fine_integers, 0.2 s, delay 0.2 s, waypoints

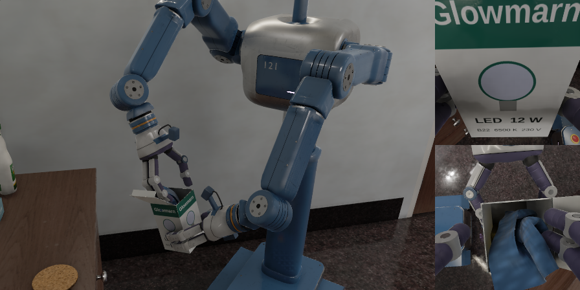R 624 -61 230, -1 52 -86, 100 -1 -2, 68, tips 0 -44 146, 12 42 147, -12 40 146. L 627 -34 131, -1 -85 -53, -100 0 1, 67, tips 0 43 145, 12 -41 147, -12 -40 146. Camera 1254 378 677, -81 -43 -40, -49 87 4
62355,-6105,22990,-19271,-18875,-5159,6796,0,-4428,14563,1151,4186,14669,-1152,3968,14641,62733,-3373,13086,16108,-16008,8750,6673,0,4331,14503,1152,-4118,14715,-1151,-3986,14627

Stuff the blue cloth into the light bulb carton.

62358,-6081,23190,-19226,-18883,-5174,7770,0,-4549,14560,1151,4388,14629,-1151,5374,14541,62651,-3422,13113,16036,-16032,8812,5125,0,3769,14513,1151,-3432,14582,-1152,-3476,14580
